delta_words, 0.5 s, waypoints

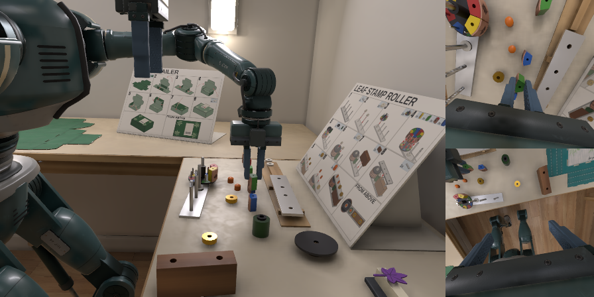R -114 23 518, 0 100 0, 4 0 -100, 110. L 80 263 700, 1 100 -1, 100 -1 4, 17. Base. Camera 328, 1 28 96, 100 -3 0

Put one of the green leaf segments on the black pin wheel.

R right 0 L left 35 up 59 away 17 ccw 41 close 3 B500500500
